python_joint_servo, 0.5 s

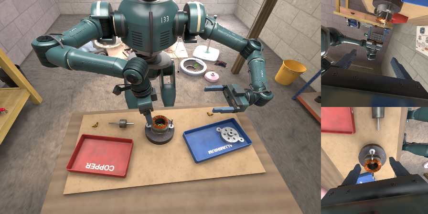R joints 97 25 -92 94 -80 83 -26, 460 -36 147, -2 15 -99, -100 -8 1, 83. L joints 55 65 -63 88 -11 71 -97, 457 211 203, -1 -100 1, 100 -1 -1, 99. Torso joints 340. Base. Camera 833 -47 633, -63 10 -77, 11 99 4
right.servo_j([1.689, 0.429, -1.606, 1.639, -1.393, 1.445, -0.447])
right.gripper.move(0.083)
left.servo_j([0.953, 1.141, -1.101, 1.540, -0.193, 1.236, -1.684])
left.gripper.move(0.099)
torso.move(0.340)
base.move(0.000, 0.000, 0.000)

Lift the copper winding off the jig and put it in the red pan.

right.servo_j([1.706, 0.186, -1.659, 1.434, -1.428, 1.529, -0.463])
